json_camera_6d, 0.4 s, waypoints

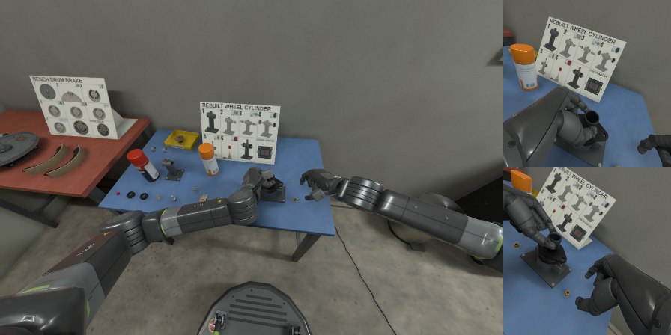R 195 81 612, -19 53 82, -17 -84 51, 26, tips 15 18 124, 15 75 126, 6 44 74, -10 40 66, -22 39 59. L 64 39 628, 67 9 73, 51 66 -55, 15, tips 15 -25 124, 15 -65 125, 6 -45 63, -10 -43 56, -22 -42 51. Base. Head 7 40. Camera 611, -2 -64 -77
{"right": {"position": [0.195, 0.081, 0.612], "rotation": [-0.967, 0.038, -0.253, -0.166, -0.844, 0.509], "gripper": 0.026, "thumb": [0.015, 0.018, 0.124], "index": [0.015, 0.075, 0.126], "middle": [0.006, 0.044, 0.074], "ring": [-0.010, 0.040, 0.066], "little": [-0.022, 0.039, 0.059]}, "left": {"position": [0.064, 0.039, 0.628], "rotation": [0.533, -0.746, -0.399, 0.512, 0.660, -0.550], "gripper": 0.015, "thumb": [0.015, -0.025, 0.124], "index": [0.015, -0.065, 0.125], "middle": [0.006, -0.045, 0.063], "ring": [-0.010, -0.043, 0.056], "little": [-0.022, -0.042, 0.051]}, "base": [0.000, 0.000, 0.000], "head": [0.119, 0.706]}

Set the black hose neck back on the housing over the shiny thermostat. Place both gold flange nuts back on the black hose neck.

{"right": {"position": [0.175, 0.106, 0.647], "rotation": [-0.814, 0.458, -0.359, -0.581, -0.618, 0.529], "gripper": 0.027, "thumb": [0.015, 0.018, 0.124], "index": [0.015, 0.075, 0.126], "middle": [0.006, 0.044, 0.074], "ring": [-0.010, 0.040, 0.065], "little": [-0.021, 0.039, 0.059]}, "left": {"position": [0.063, 0.040, 0.628], "rotation": [0.533, -0.746, -0.399, 0.511, 0.660, -0.551], "gripper": 0.000, "thumb": [0.018, -0.053, 0.114], "index": [0.020, -0.039, 0.115], "middle": [0.006, -0.044, 0.064], "ring": [-0.011, -0.043, 0.055], "little": [-0.022, -0.042, 0.051]}, "base": [0.000, 0.000, 0.000], "head": [0.116, 0.707]}
